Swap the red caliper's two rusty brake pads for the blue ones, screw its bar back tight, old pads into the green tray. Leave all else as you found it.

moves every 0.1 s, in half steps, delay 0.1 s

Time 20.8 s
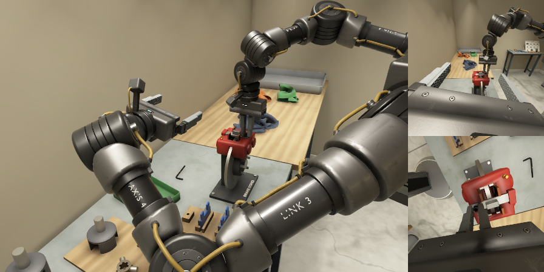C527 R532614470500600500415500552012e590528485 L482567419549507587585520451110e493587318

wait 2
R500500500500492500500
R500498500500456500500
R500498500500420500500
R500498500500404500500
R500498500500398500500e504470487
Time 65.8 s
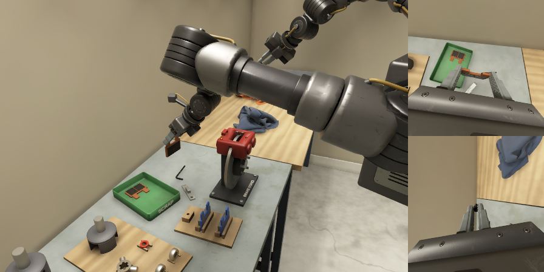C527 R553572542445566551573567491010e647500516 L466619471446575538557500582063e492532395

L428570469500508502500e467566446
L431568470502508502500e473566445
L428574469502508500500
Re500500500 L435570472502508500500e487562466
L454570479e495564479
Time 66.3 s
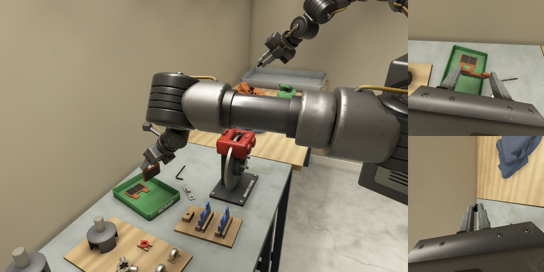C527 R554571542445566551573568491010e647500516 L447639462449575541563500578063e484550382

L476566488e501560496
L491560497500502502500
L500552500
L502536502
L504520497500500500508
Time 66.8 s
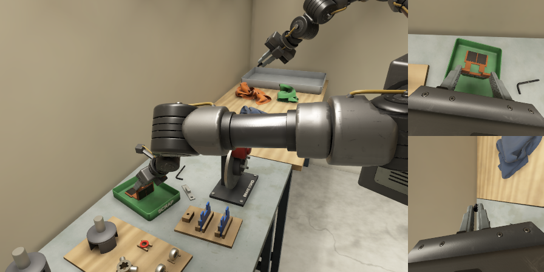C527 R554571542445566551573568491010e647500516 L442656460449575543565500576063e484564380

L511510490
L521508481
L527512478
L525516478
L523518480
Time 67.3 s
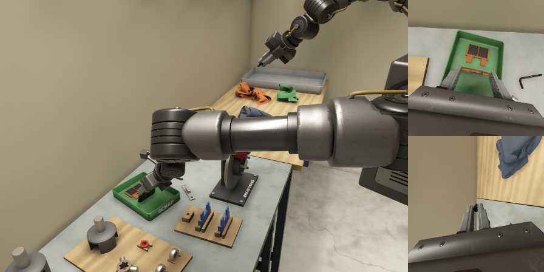C527 R554571542445566551573568491010e647500516 L446658457449574543564500577064e484566377

L521522481
L520524483
L516526485
L514526488
L513524490
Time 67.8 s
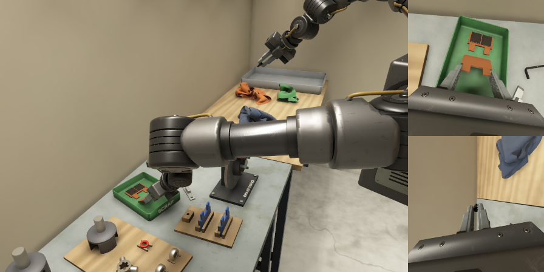C527 R554571542445566551573568491010e647500516 L451664452449575543564500576064e483569374

L509522493
L505520495500500500512
L504512497
hold
hold
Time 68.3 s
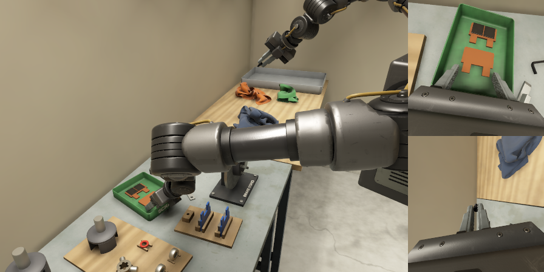C527 R554571542445566551573568491010e647500516 L453669451449575543564500576076e484572374

hold
hold
L500470500
L500442500500500498506
L509430495497498494500
L524436486492496489500
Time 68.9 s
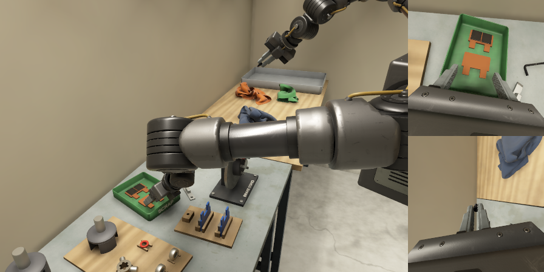C527 R554571542445566551573567491010e647500516 L453661451450576542564500577082e483568372

L550450472486494476500
L578468457478490463500
L591474447473486460500
L596476443471484458500e500458516
L598478442471486456500
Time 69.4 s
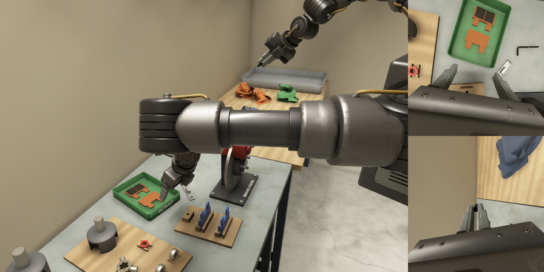C527 R554571542445566551573568491010e647500516 L471650441471592525557496582082e481556370

L598476442471486456500
L600476442471486456500
L599474444473486456500
L597474446473486456500
L591482449473488460500e501490506
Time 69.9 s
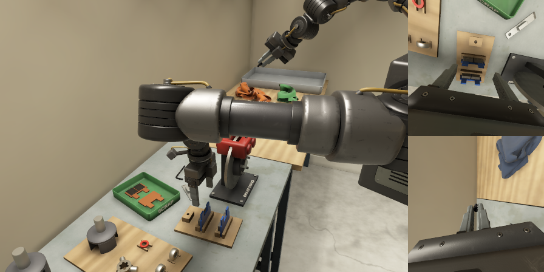C527 R554571542445566551573568491010e647500516 L497643426508600500544496590082e481550371

L569506463481492471500e504492512
L539526480489494483500e502508510
L519522491
hold
hold
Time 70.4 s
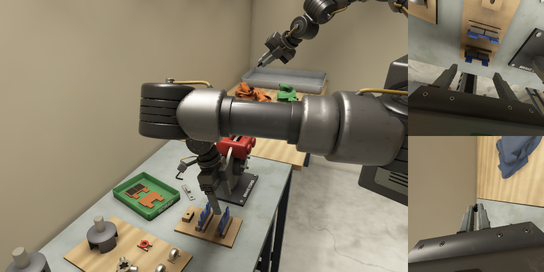C527 R554571542445566551573568491010e647500516 L510645419526596490538500593082e482550372

hold
L504520499500500498494
L508538499
L506540499498500500500
L502532500
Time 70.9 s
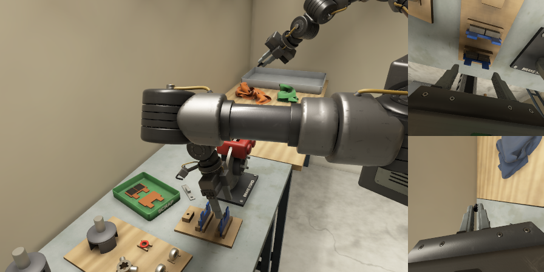C527 R554571542445566551573568491010e647500516 L511650419527596489538500593076e482553373

L502528500
L502526498
L502516500
hold
L500500500
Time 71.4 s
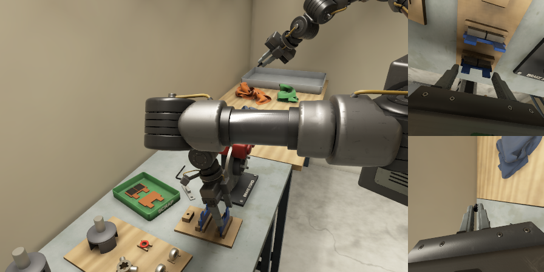C527 R554571542445566551573568491010e647500516 L511656419527596489538500592076e482558375

L500498500500500500460
L500498500500500500460
L500500500500500500460
L500500500500500500460
L500500500500500500490
L500500500500500500490
L500498500500500500490
L500490500
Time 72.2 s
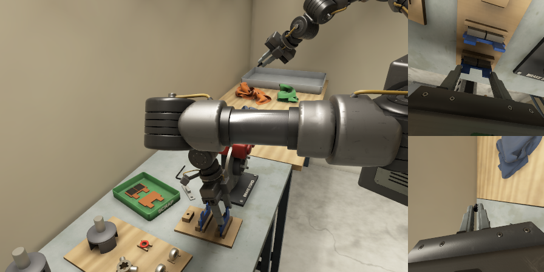C527 R554571542445566551573568491010e647500516 L511656419527596489538500592063e482558375

L500478500
L500466500
L498458500
L498452500
L500454500
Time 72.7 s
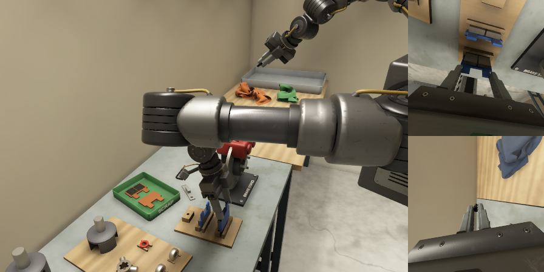C527 R554571542445566551573568491010e647500516 L511650419527596489538500593063e482554374

L500470500
Le502488502
hold
hold
L502474512506526501500
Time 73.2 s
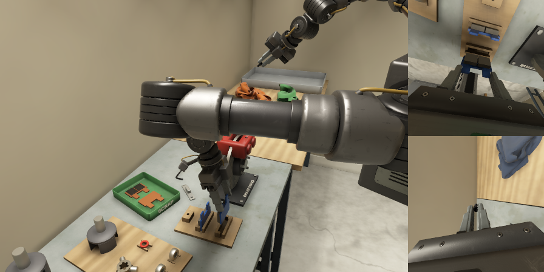C527 R554571542445566551573568491010e647500516 L511644419527596488538500592063e482550373

L503448522512552502500
L504434528515562504500
L506432527515564506500
L504434528513564504500
L502434528513564504500e520434523
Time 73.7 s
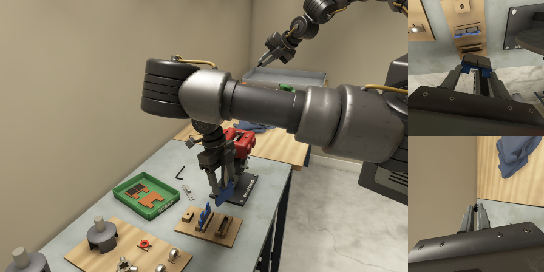C527 R554571542445566551573568491010e647500516 L512631424519598489573494568063e484540378

L502436528515564504500e525422518
L504436528515564504500e524426510
L507434529513564504500e524438512
L507438531511564504500e525448514
L506440536511566506500
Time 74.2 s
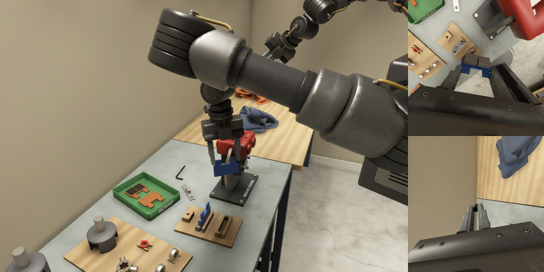C527 R554571542445566551573568491010e647500516 L512614432509599493599492512063e490522382

L506444538509564507500
L506446542507564507500
L509448543505564507500
L509450545505566507500
L509452547504566510500
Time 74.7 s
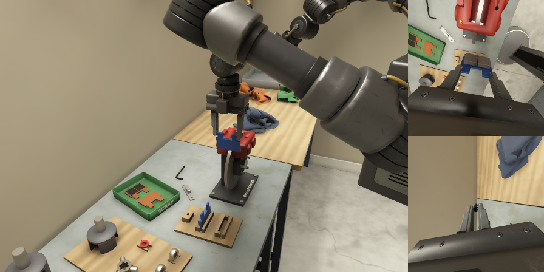C527 R554571542445566551573567491010e647500516 L514599443500600497587499452063e498510388

L509456547504564510500e543460530
L510462549502566510500e545462529
L510470551502566512500
L510480551500566512500
L510494549498564512500
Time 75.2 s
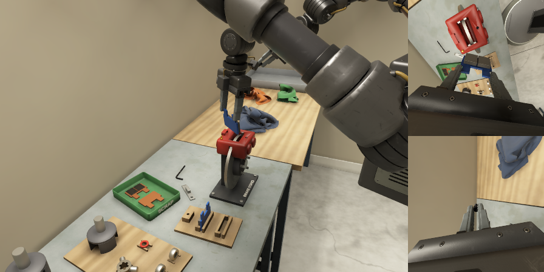C527 R554571542445566551573567491010e647500516 L516588456490599503542507409063e509500397

L508504549498564512500e530502540
L510514551496566513500e529510544
L510524549494564515500e531512544
L509532545494558515500e531514542
L508536541496550511500e524518537
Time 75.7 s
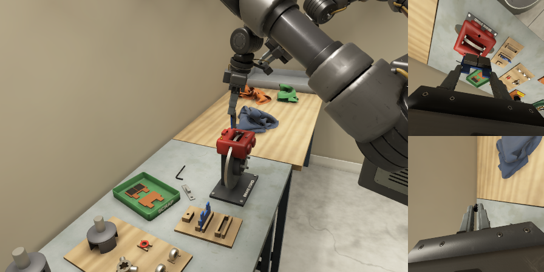C527 R554571542445566551573567491010e647500516 L519591470481598508481504402063e518500408

L506540525499532506500
L501542508500512502500
L500526498
hold
hold
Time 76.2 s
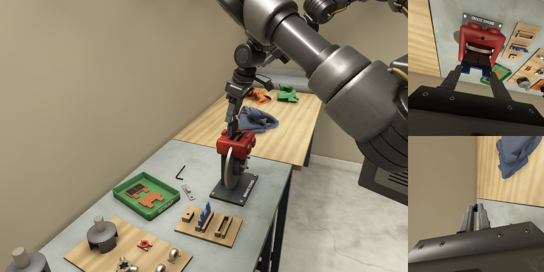C527 R554571542445566551573567491010e647500516 L520601476478597511457500410063e520506415

hold
hold
hold
L498502498
L498504498
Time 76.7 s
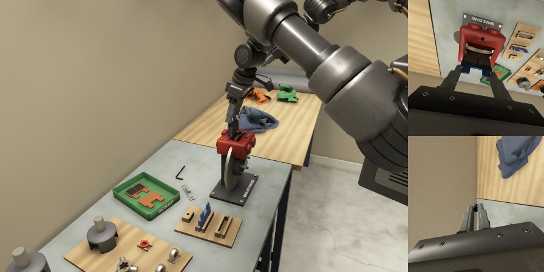C527 R554571542445566551573568491010e647500516 L520601476478597511457500410063e520506415

L500508498
L502508500
L502508500
L502510500
L500510498
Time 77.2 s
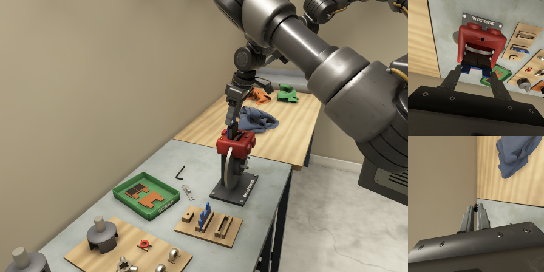C527 R554571542445566551573568491010e647500516 L520603476478597511457500410063e520507415

L500510498
L500510500
L502510500
L502508500
L502508498
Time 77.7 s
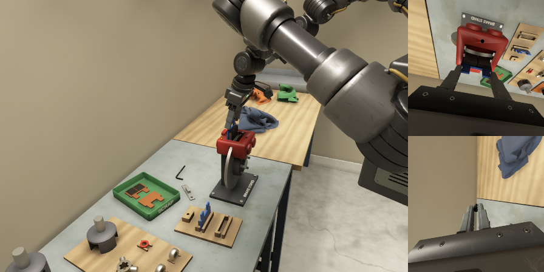C527 R554571542445566551573568491010e647500516 L520607476478597511457500410063e519510416

L500510498
L500510500
L500510500
L500510500
L502508500
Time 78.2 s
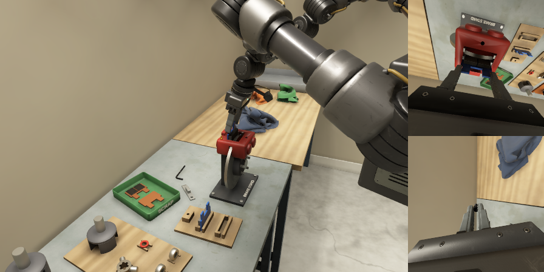C527 R554571542445566551573568491010e647500516 L520610476478597511457500410063e519512417

L502508498
L502510498
L500510498
L500510500
L500510500
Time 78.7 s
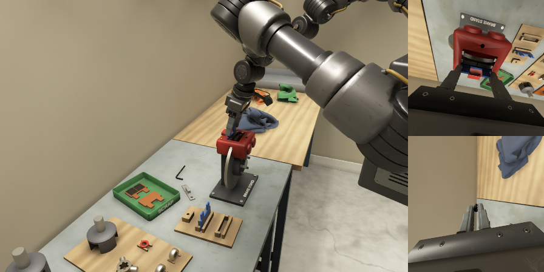C527 R554571542445566551573568491010e647500516 L520613476478597511457500410063e518514418

L500508500
L500508500
hold
L502504498
hold
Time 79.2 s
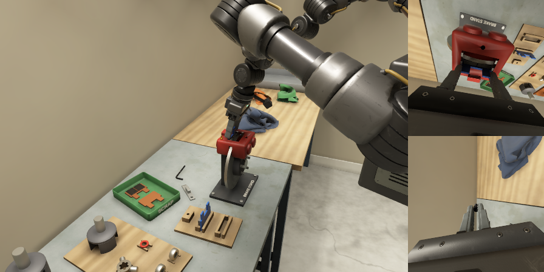C527 R554571542445566551573568491010e647500516 L520615476478597511457500410063e518515419

hold
L500498500
hold
L500498500500500500500
hold
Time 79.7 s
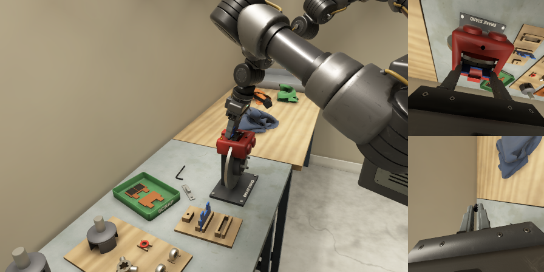C527 R554572542445566551573567491010e647500516 L520615476478597511457500410063e518515419

hold
hold
L500500498500500500513
hold
hold
hold
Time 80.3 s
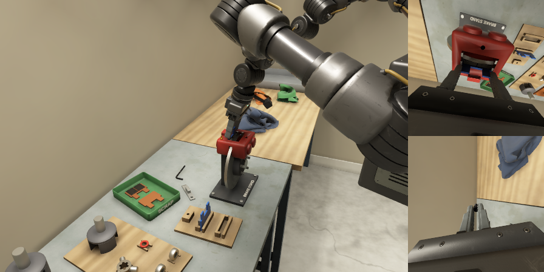C527 R554571542445566551573568491010e647500516 L520615476478597511457500410070e518515419

hold
hold
L502486500
L504458497
L500446490504488499505
L494456477512466498500
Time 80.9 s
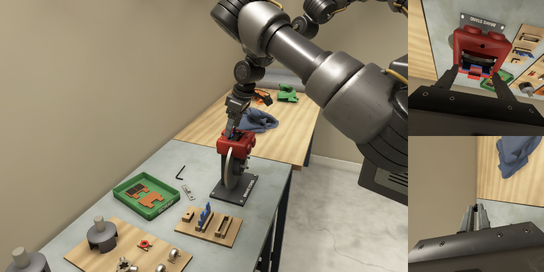C527 R554572542445566551573567491010e647500516 L520611476478597511457500410076e518512417

L486470464516450500500
L481482458518442499500
L481490458520440499500
L483496458520440499500
L486502460522440499500
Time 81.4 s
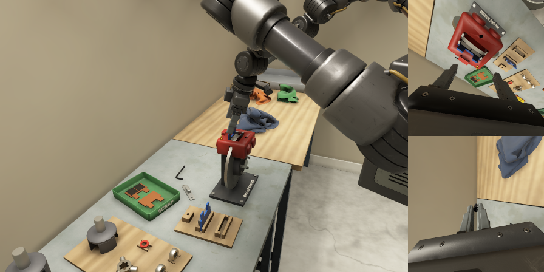C527 R554571542445566551573568491010e647500516 L517603467473595514500515401081e512508408

L486508460522440497500
L484516460524440496500e479506479
L484522462526442496500
L486528464526442496500
L487534466526442496500
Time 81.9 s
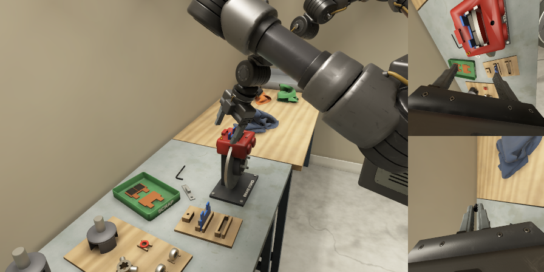C527 R554571542445566551573568491010e647500516 L512606456466592518553535422081e506510402

L487536466526442496500
L484536464528440496500
L486536464527442494500
L486536464529442493500e490524502
L487536466530442495500
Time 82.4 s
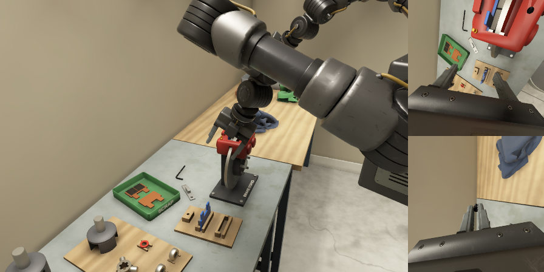C527 R554571542445566551573568491010e647500516 L509616446459589520585545472081e501517401

L487536466530442495500
L487536468531444493500
L487538466531446493500
L487538466533446493500
L487536466533446493500
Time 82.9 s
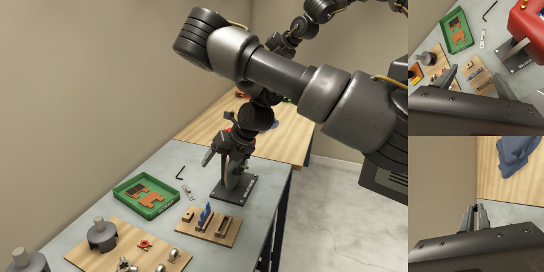C527 R554571542445566551573568491010e647500516 L505626437453585522586540532081e498526402

L487536466533446493500e500534514
L487538468535446492500e512524524
L487538470535446492500e517520530
L487538468535446492500e517532532
L486542474530456495500e505548521
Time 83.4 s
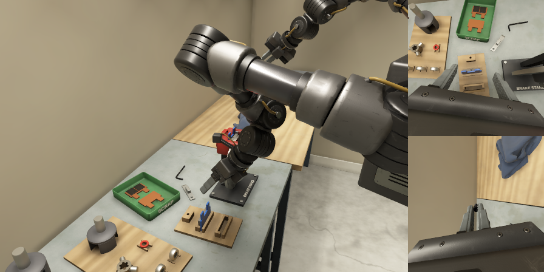C527 R554572542445566551573568491010e647500516 L501637428446581524558515580081e499534406

L483548484518472497500e492554503
L485540494508486499500e491538495
L494520499504494499500
L500504500
hold
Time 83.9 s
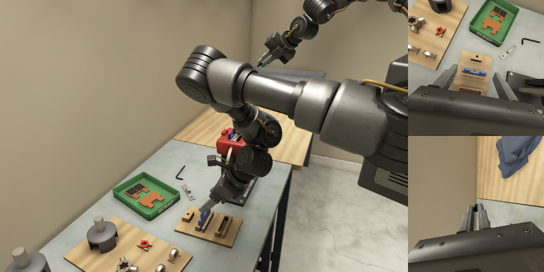C527 R553572542446566551573567491010e647500516 L498647424443579523537500593081e498544409

hold
hold
L492514503500500500495
L487528508
L489530506
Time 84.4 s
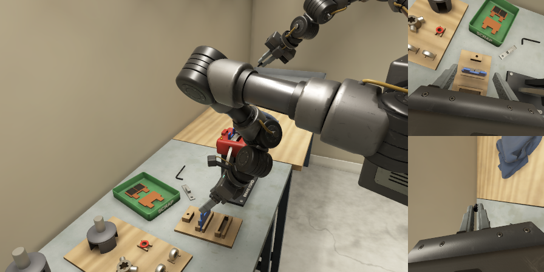C527 R554571542445566551573568491010e647500516 L497648424443579523537500593081e498545408

L494526503500502502500
L496524503
L498522502e490528487
L498512500
hold
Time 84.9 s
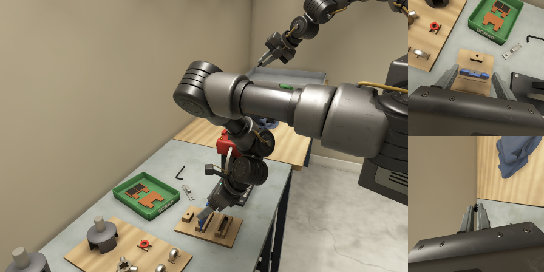C527 R554571542445566551573568491010e647500516 L495655425442578523538501592076e496553405

hold
L502500500500500500460
L502500500500500500460
L500500500500500500460
L500500500500500500460
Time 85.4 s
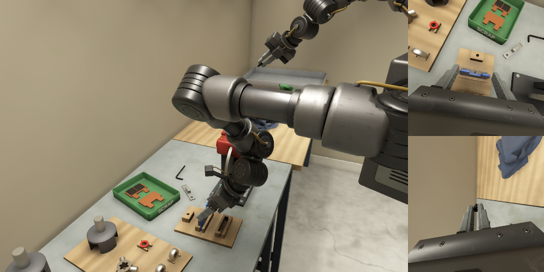C527 R554571542445566551573568491010e647500516 L495656425442578523538501592068e495554405

L500500500500500500490
L500500500500500500490
L500500500500500500490
hold
L500498500
L500490500
L500478500
L500466500
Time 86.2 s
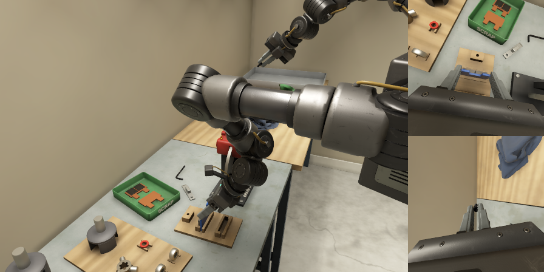C527 R554571542445566551573567491010e647500516 L495655425442578523538501592063e495553405

L500456500
L500452500
L498454500
L498472500
hold
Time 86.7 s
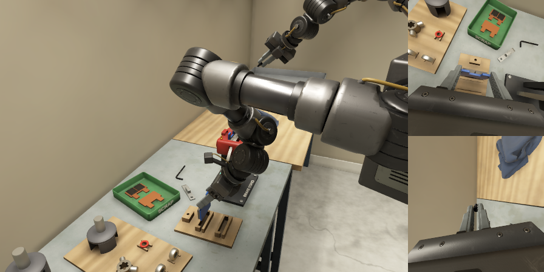C527 R554571542445566551573568491010e647500516 L495644425442578523538501592063e495544404

hold
hold
L510464513
L518426526
L525404532502502502500e542396522
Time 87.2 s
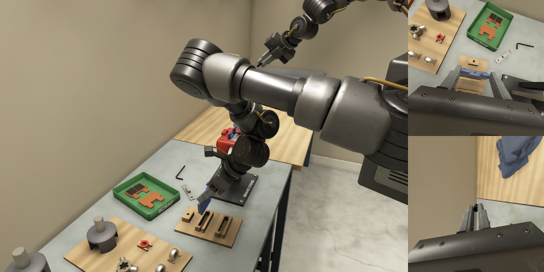C527 R553571542446566551573567491010e647500516 L496638427443578523538500592063e496540404

L528400534e556382520
L528396536500502502500e553388504
L526396538500502502500e545400491
L529402542e545410487
L534408547502502502500e549422490
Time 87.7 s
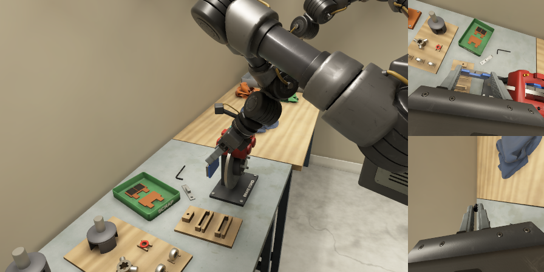C527 R554571542445566551573568491010e647500516 L503611437442578525540500592063e508512407

L539412557e552430494
L544418564500502502500e559438501
L549426569500502502500e576438508
L552440573502504502500e582452518
L556476576e569488540
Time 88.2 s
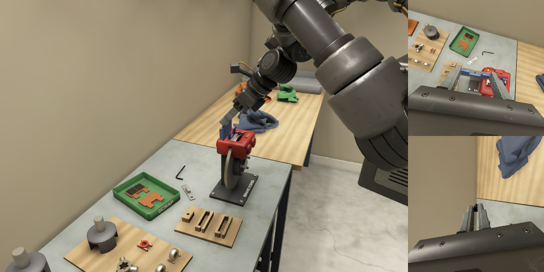C527 R554572542445566551573567491010e647500516 L515589454441577526541500591063e525493406

L557510580502502502500e560520561
L547536570e549538567
L537546553502502502500e535542557
L520548527e519540542
L507546509e507536529
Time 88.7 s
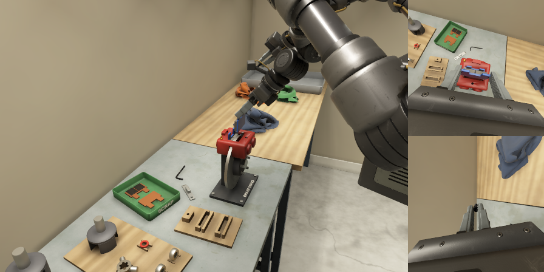C527 R554572542445566551573568491010e647500516 L527595472441576528543500590063e540497421

L500526498e500520514
L499508496
hold
hold
hold
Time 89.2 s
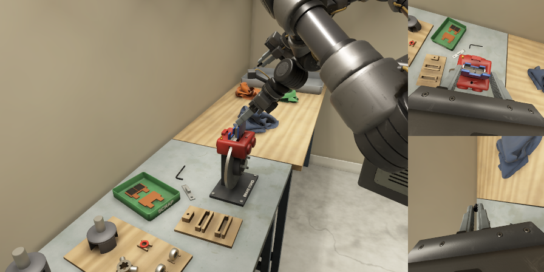C527 R554571542445566551573568491010e647500516 L528600472441576528543499590063e540502425

L500502500
L500506500500502500500
L500510500
L500510500
L502508500
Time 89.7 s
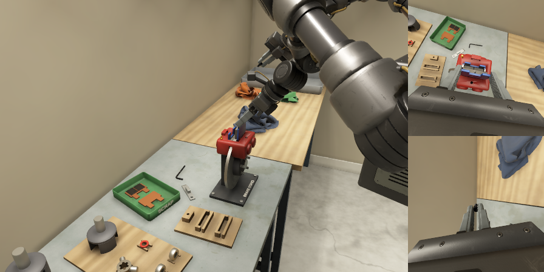C527 R554571542445566551573568491010e647500516 L528602472441576529544499590063e540503425

L502508498
L500510498
L502512500
L500510500
L500510500
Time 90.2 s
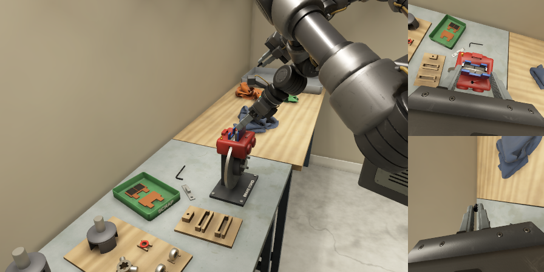C527 R554571542445566551573568491010e647500516 L528605472441576529544500590063e540506427

L502510500
L502508500
L500510500
L500510500
L500510500
